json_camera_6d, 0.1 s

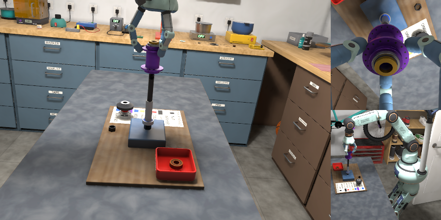R -29 -154 715, -12 92 37, -55 -37 74, 52, tips 0 -34 146, 29 17 146, -30 17 146. Base. Camera 1271, 9 -91 -40
{"arm": {"position": [-0.029, -0.154, 0.715], "rotation": [-0.824, 0.118, -0.555, -0.554, -0.375, 0.743], "gripper": 0.052, "thumb": [0.000, -0.034, 0.146], "index": [0.029, 0.017, 0.146], "middle": [-0.030, 0.017, 0.146]}, "base": [0.000, 0.000, 0.000]}

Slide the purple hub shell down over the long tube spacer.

{"arm": {"position": [-0.032, -0.127, 0.727], "rotation": [-0.824, 0.118, -0.555, -0.554, -0.375, 0.743], "gripper": 0.037, "thumb": [0.000, -0.025, 0.143], "index": [0.019, 0.012, 0.143], "middle": [-0.020, 0.010, 0.143]}, "base": [0.000, 0.000, 0.000]}
